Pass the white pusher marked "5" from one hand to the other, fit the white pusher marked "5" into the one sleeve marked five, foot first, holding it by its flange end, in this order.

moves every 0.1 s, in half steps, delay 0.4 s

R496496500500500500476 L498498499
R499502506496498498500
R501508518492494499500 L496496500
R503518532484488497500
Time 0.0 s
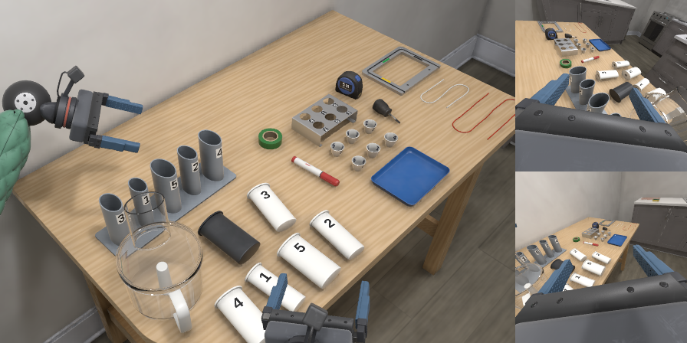C545 R523674365527520594596482477110e424734252 L439687467593537509509500400110e331734372

R506528546475482498500
R509536552471478496500
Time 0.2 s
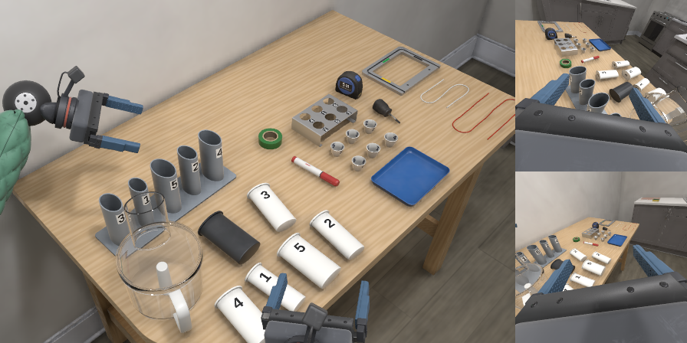C545 R523674365527520594596482477109e424734252 L439687467593537509509500400110e331734372

R510536555471476496500e585462516
R508536552471478496500e580462522
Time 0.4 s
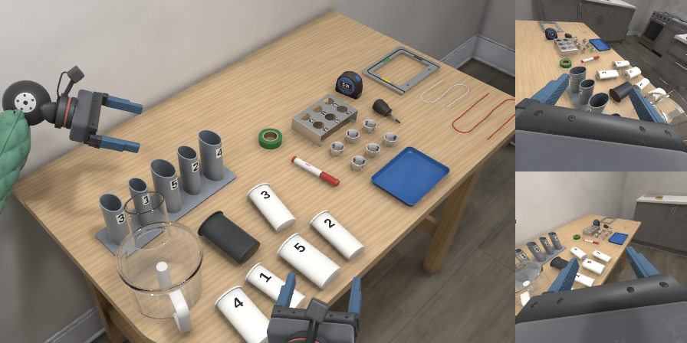C545 R524676368524524594596481480086e427733252 L439687467593537509509500400110e331734372

R507536553469478495500e580460527
R507536549471478496500
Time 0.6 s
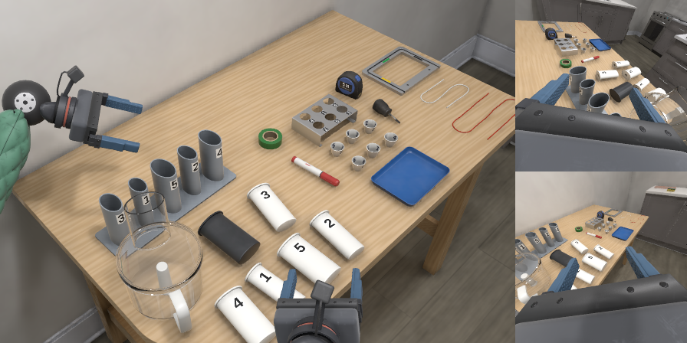C545 R525679373518533593597478489086e434730251 L439687467593537509509500400110e331734372

R507536549470478498500
R507538547470478498500
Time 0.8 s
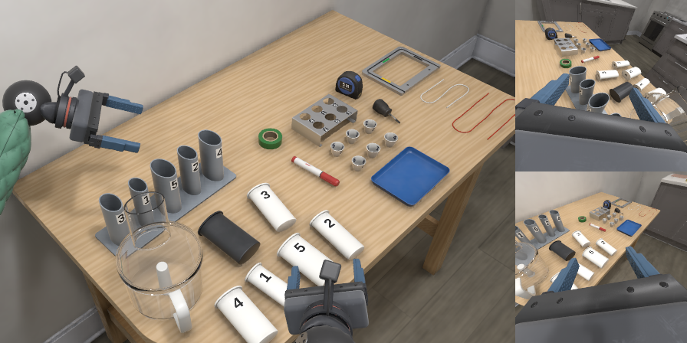C545 R527685381509545589597475503086e447724253 L439687467593537509509500400110e331734372

R507538549471478496500
R507540547471478496500e557460558
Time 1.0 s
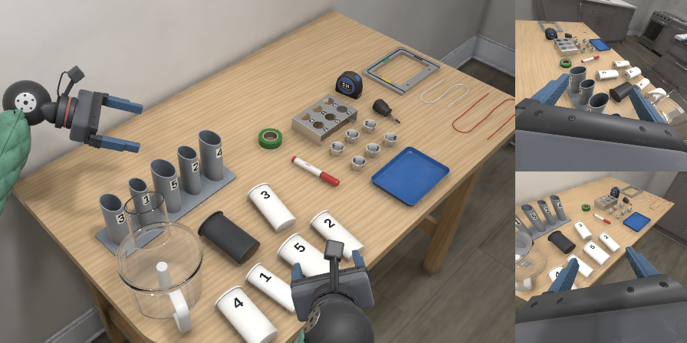C545 R528690386502554584596475514086e455720256 L439687467593537509509500400110e331734372

R506540546471478496500e549462566
R506540544471480496500e545460566
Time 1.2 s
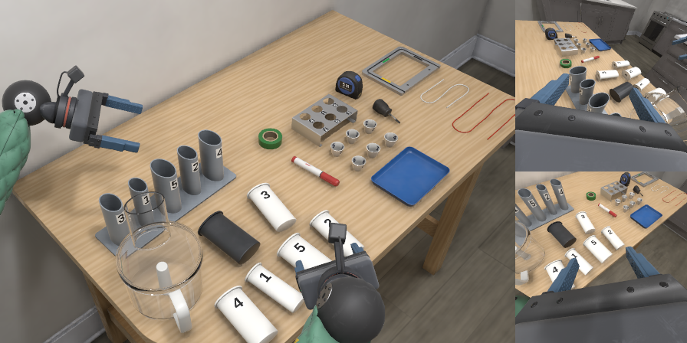C545 R529694392496563578594476524086e462715259 L439687467593537509509500400110e331734372

R505540544471480496500e544458568
R504544541471478496500e539460570
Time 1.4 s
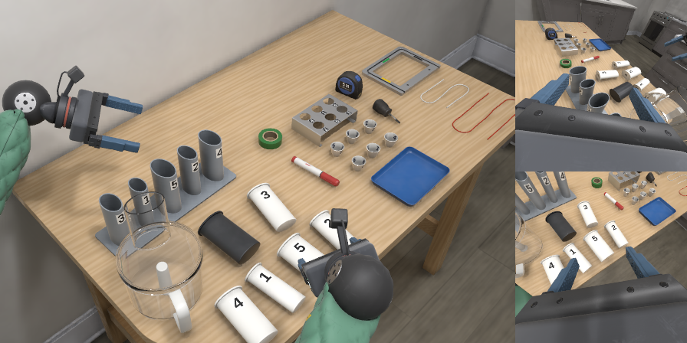C545 R530698396492569572592477532086e465713262 L439687467593537509509500400110e331734372

R504546541469478495500e534460576
R503548538470478493500e528460578
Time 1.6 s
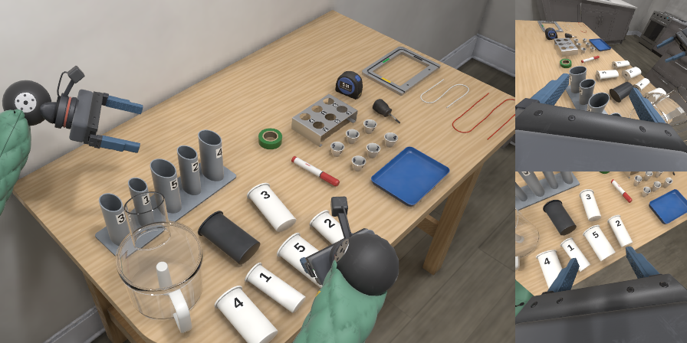C545 R531703401487576563589480542086e470709268 L439687467593537509509500400110e331734372

R498550534472478494500e523464576
R496546524476480496500
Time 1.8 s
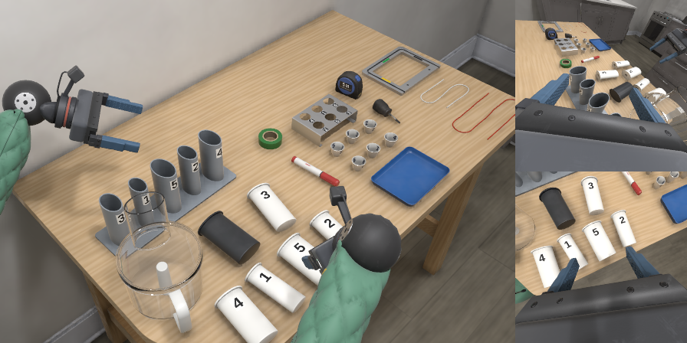C545 R532709406483584551584485553086e477703277 L439687467593537509509500400110e331734372

R494538517479484497500
R494526508486490498500
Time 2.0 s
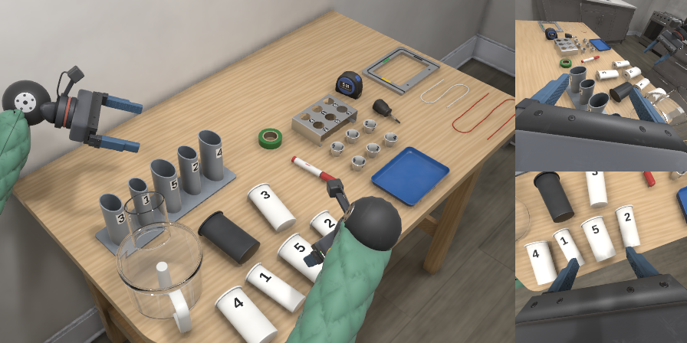C545 R532713410481589542580489559086e479701281 L439687467593537509509500400110e331734372

R494514504492494499500
R496506500
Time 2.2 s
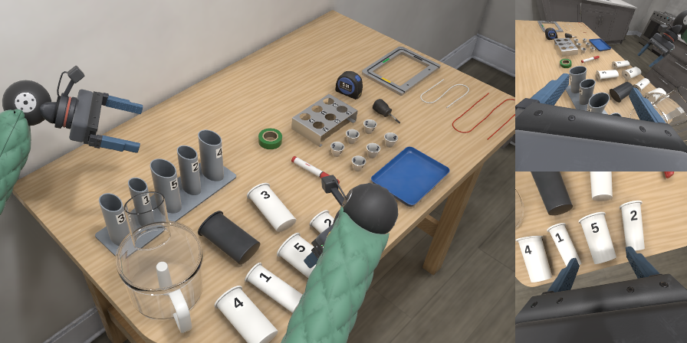C545 R532719413479593532575494566086e481697288 L439687467593537509509500400110e331734372

R496500500498500499500 L498498499
hold
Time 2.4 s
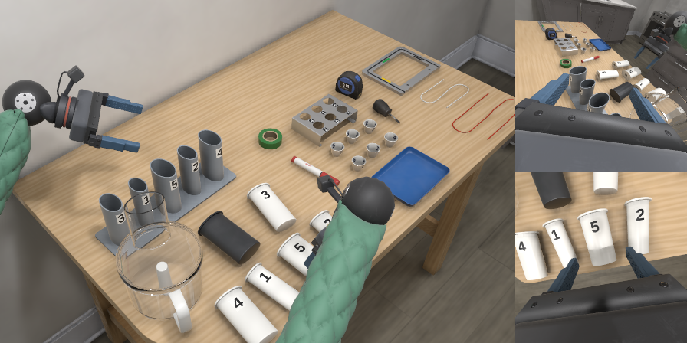C545 R532724415479595524571499570086e482695292 L439687467593537509509500400110e331734372

hold
hold
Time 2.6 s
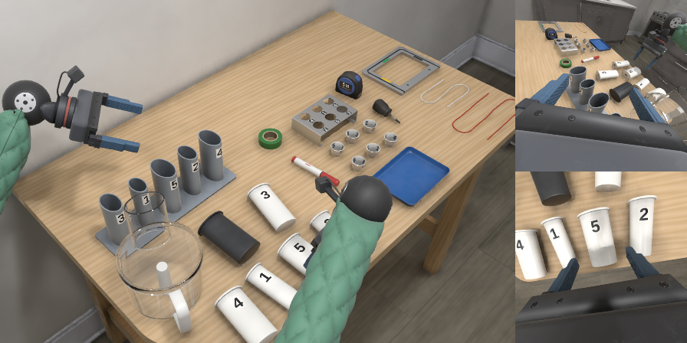C545 R532725415478595521570500572086e483694294 L439687467593537509509500400110e331734371

hold
R498494499
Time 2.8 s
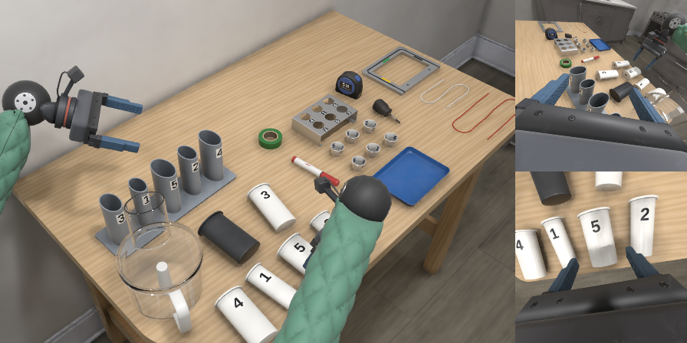C545 R532725415479596520570500572086e483694294 L439687467593537509509500400110e331734371

R496492498
R495492498
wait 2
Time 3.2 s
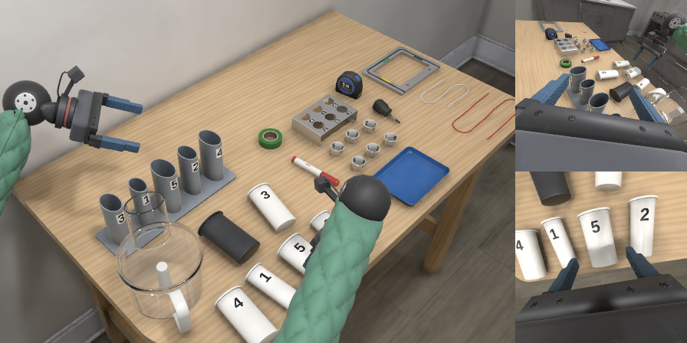C545 R532725415479596520570500572086e483694294 L439687467593537509509500400110e331734371

hold
R497506503
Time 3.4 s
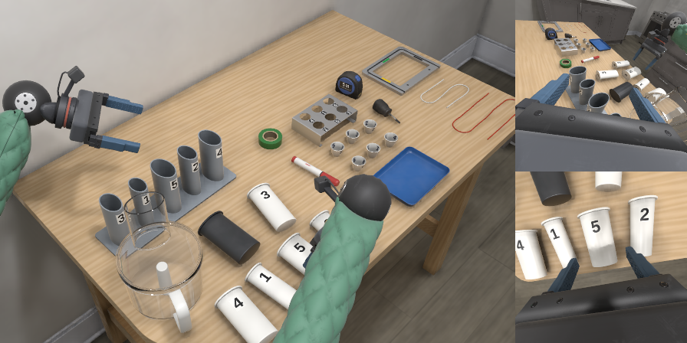C545 R531725415479596521570500572086e483694294 L439687467593537509509500400110e331734371

R493516506
R490530507
R490540509e484512521
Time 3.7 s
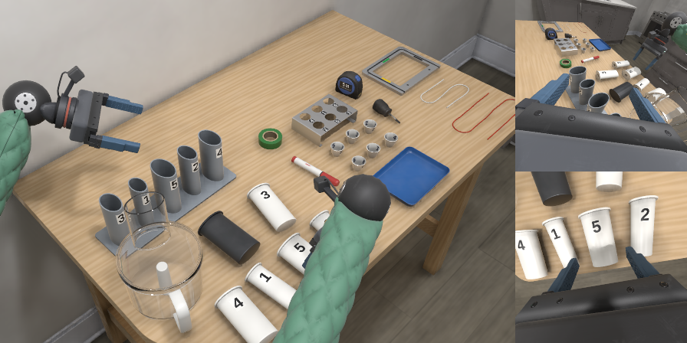C545 R531725415479596521570500572086e483694294 L439687467593537509509500400110e331734371

R487546510e483514523
R486546511501498498500e484510521
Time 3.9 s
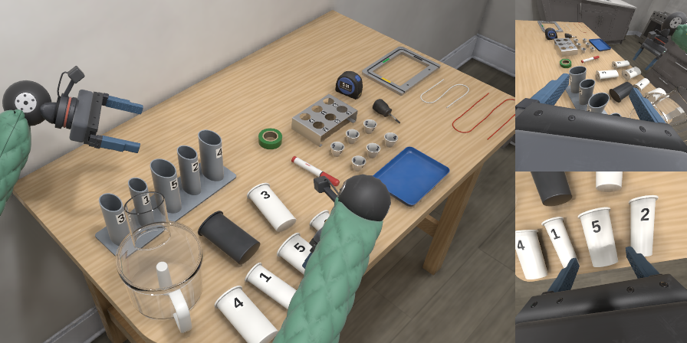C545 R531726415479596521570500572086e483694294 L439687467593537509509500400110e331734371

R490536509e488506521
R490528507
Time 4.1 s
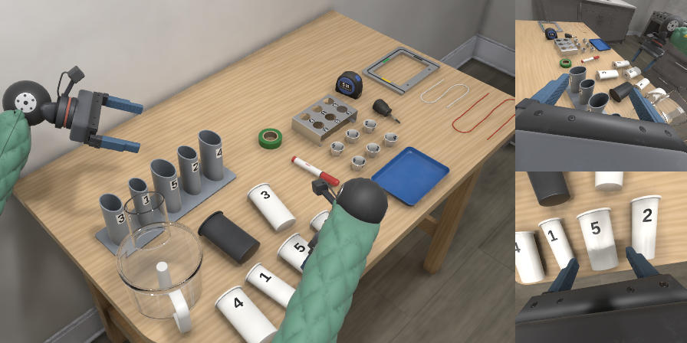C545 R530729416479596521570500572086e482695295 L439687467593537509509500400110e331734371

R492516503
R495506502
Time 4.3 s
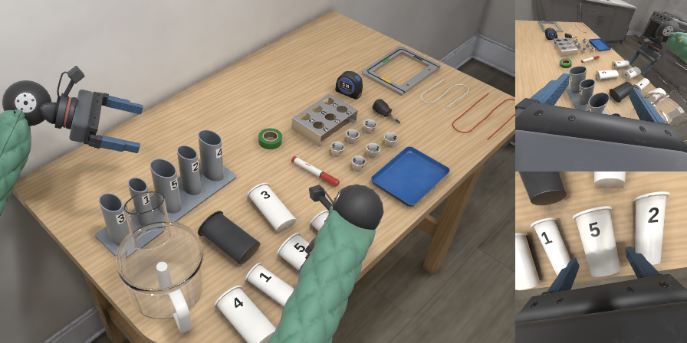C545 R529736417479596520570500572086e479697296 L439687467593537509509500400110e331734372

hold
R496498498
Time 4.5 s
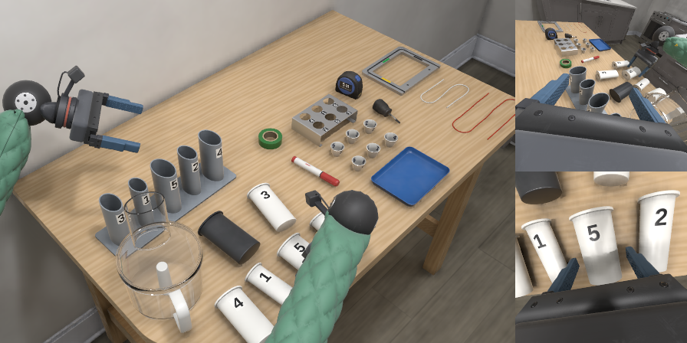C545 R528740418479596521569500572086e478698297 L439687467593537509509500400110e331734371

R496498498500500500460
R498496499500500500460
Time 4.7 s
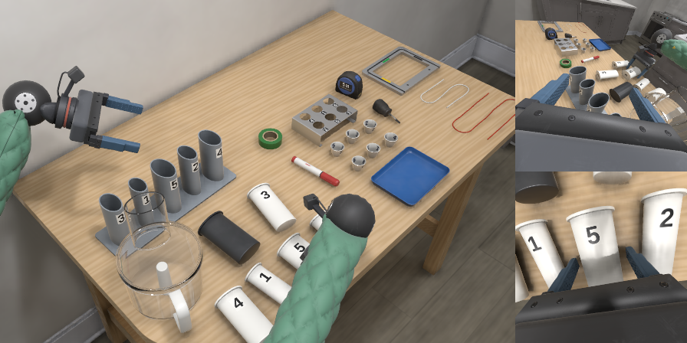C545 R528742419479596521569500572086e478698297 L439687467593537509509500400110e331734371

R498496499500500500460
R498496499500500500460
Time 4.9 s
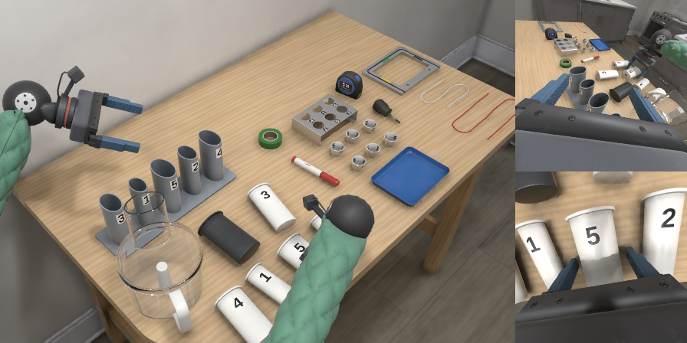C545 R528742419479596521569500572086e478698297 L439687467593537509509500400110e331734371

R498496499500500500490
R497496501500500500490
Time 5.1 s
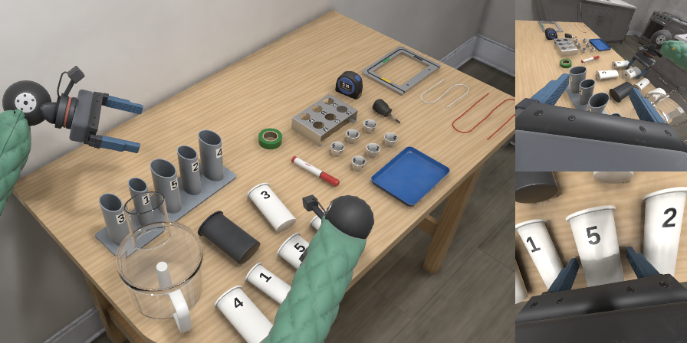C545 R528742419479596521569500572076e478699297 L439687467593537509509500400110e331734371

R497496501500500500490
hold
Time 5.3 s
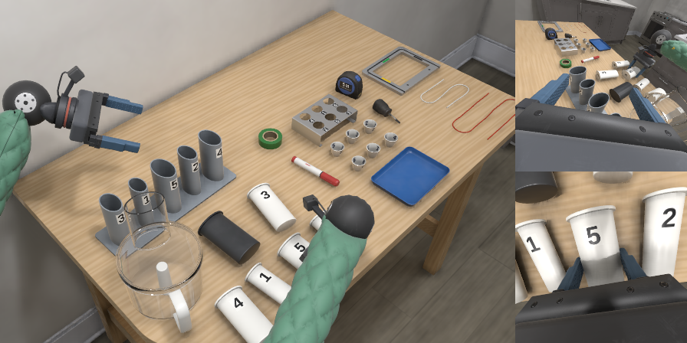C545 R528742419479596520569500572063e478698297 L439687467593537509509500400110e331734371

R496496498
hold
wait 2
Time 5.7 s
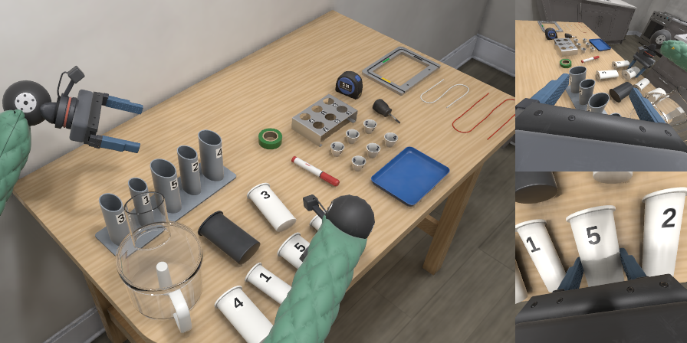C545 R528742419479596520569500572062e478698297 L439687467593537509509500400110e331734371

R498492499 L496494500
R498482499e500484515 L496484500e506484507
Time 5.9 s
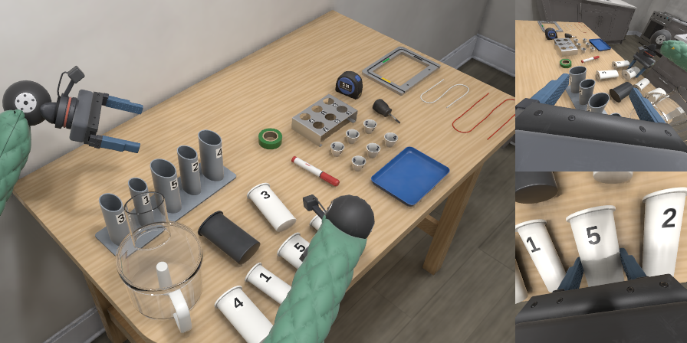C545 R528742419479596520569500572062e478698297 L439687467593537509509500400110e331734371

R498468499e497468516 L498470499e504468506
R497454501e499454517 L498456499e504456506
R496446500e502450514 L496448500e507454510
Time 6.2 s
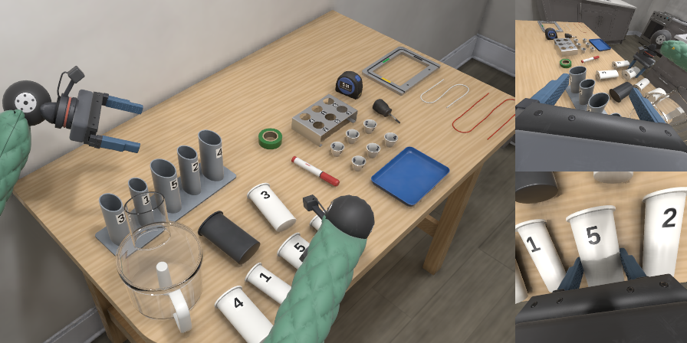C545 R528742419479596520569500572062e478698297 L439687467593537509509500400110e331734371

R496444498e502450514 L496444500e510454511
R498450499e502452516 L498450499e509454509
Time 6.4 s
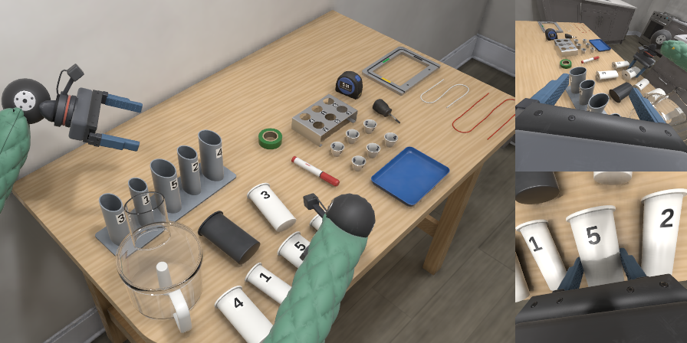C545 R528739419479596521569500572062e478696297 L439684467593537509509500400110e331731372

R498454499e500454515 L498456499e506456505
R498456499e500454515 L496458500e504456506
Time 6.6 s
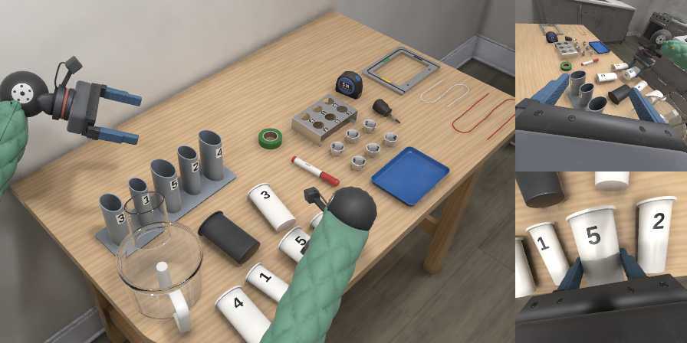C545 R528735419479596520569500572062e478693297 L439680467593537509509500400110e331729372

R498456499e500454515 L496458500e504456506
R496452500e500454515 L496454498e506456507
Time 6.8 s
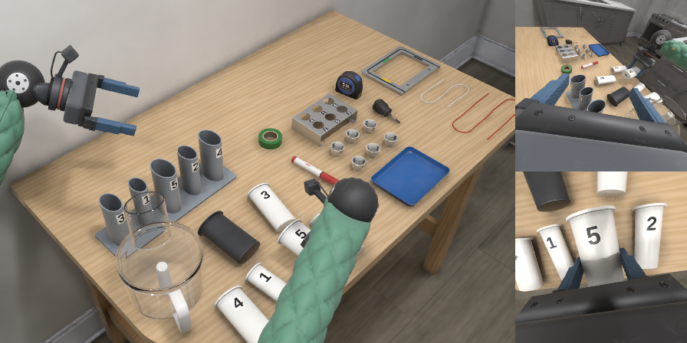C545 R528728419479596520569500572062e478686297 L439673467593537509509500400110e332722372

R496456500e500456515 L496458498e506458507
R498456499e500454515 L497458501e506456507
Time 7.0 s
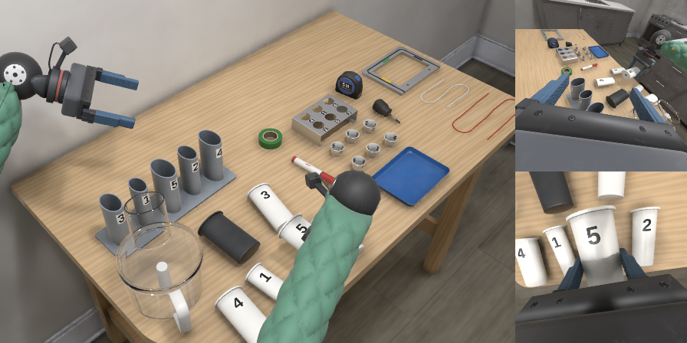C545 R528725419479596520569500572062e478684297 L439670467593537509509500400110e332720372

R498456499e500454515 L497458501e506456507
R497456501e499454517 L496456498e506456507
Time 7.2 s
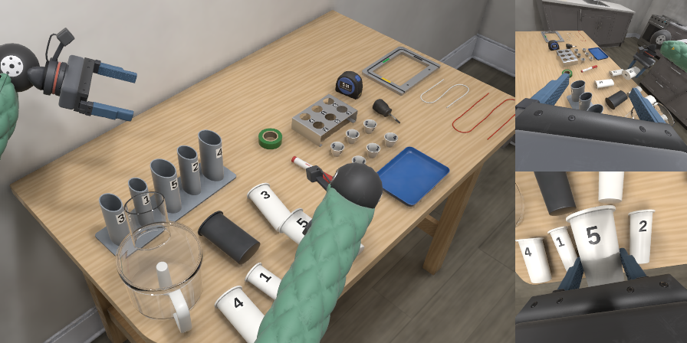C545 R528721419479596520569500572062e478679297 L439666467593537509509500400110e332715372

R496466498e497456516 L496466498e501458503
R496480498e497468516 L496482500e501470503
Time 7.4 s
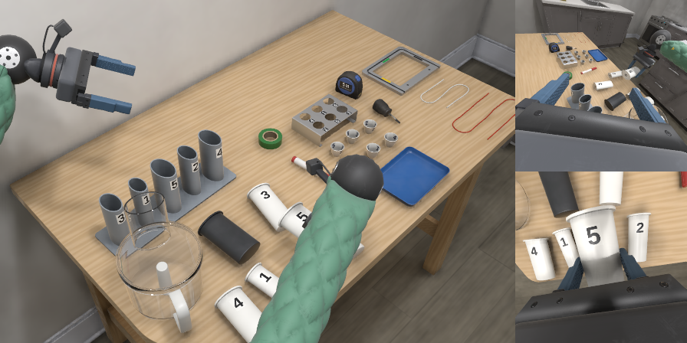C545 R528716419479596520569500572062e478675297 L439661467593537509509500400110e332711372

hold
hold
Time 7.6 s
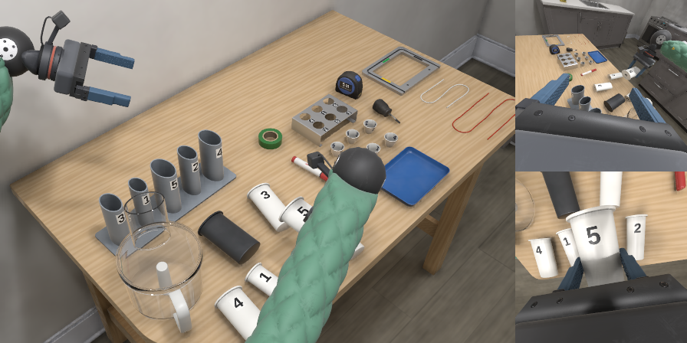C545 R528711419479596520569500572062e478669297 L439656467593537509509500400110e332705372

hold
L498494499
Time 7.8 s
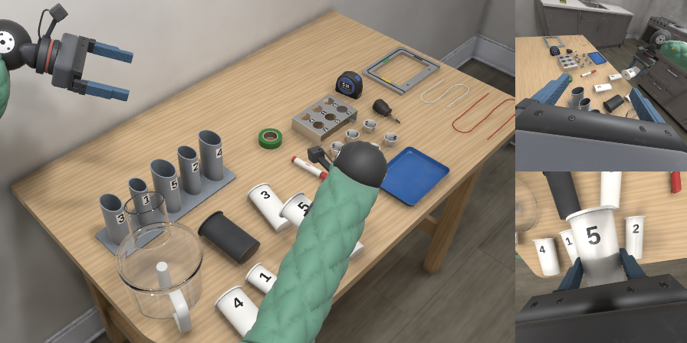C545 R528709419479596520569500572062e478665297 L439654467593537509509500400110e331701371

hold
R493492506504502502500 L502496501499500502460
